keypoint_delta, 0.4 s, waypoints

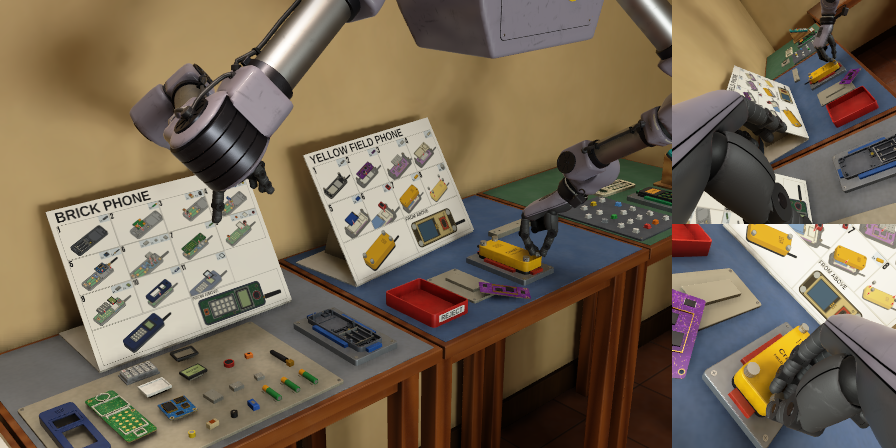R 415 711 1644, 0 100 0, -85 0 53, 6, tips 15 36 125, 21 57 125, 5 56 125, -12 42 56, -28 39 51. L -176 474 1340, 14 98 11, -64 17 -75, 96, tips 15 12 123, 26 -105 124, 5 -106 125, -16 -106 122, -40 -102 103. Base. Camera 767, -1 36 93, 100 3 0

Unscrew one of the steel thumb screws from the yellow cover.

R499500501497500517501500482t501513496i499495498m500495498r500500500l500500500 L500500501t500500500m500500500 B500500500
